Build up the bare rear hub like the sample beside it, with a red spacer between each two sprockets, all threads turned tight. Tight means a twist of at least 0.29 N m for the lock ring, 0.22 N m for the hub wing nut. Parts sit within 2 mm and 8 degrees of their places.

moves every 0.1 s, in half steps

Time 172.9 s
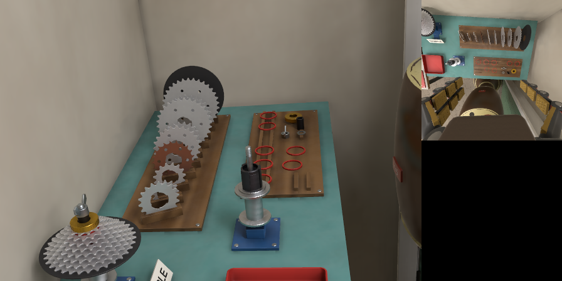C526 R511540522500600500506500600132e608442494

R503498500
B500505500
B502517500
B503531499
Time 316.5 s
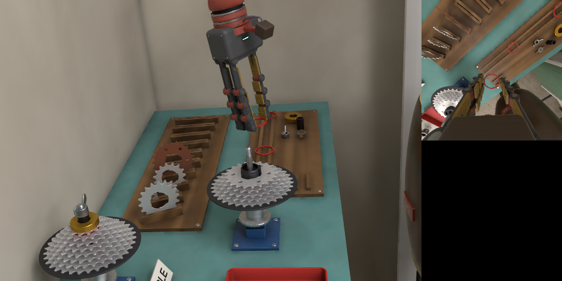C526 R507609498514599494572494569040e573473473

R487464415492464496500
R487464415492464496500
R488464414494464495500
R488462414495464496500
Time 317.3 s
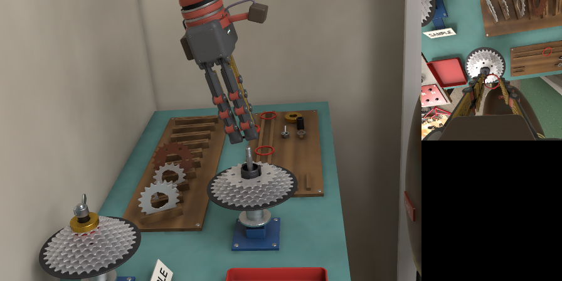C526 R501597459523597497522498598040e571469460

R496546475496486498500
R501550494
R503540500
R504520502
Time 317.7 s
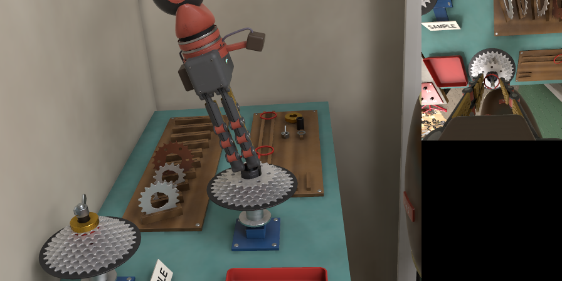C526 R500607455525597497516499599040e565474458

hold
hold
hold
hold
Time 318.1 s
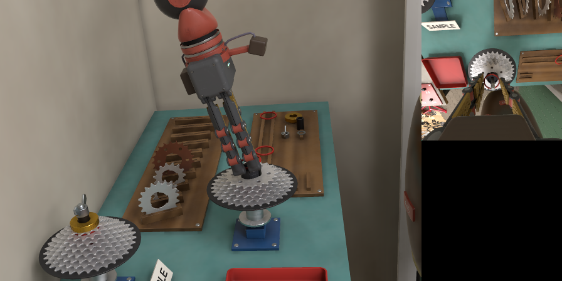C526 R500607455524597497516500599040e565474458

hold
R502498503
R504498505
hold
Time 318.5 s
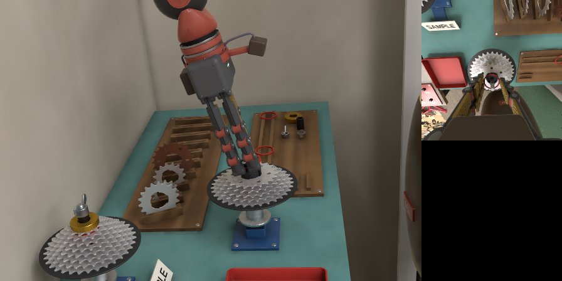C526 R500608455524597497516499599040e565474459

R502496503
hold
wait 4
R501500502500498500500
R500502503
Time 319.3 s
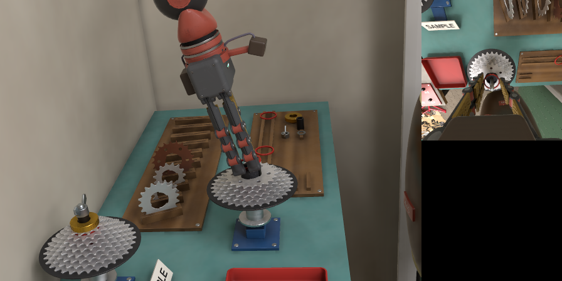C526 R500608456524597497515499599040e565474459

R500504503
R502504503500500503500
R507502502499500506500
R508498501502500509500
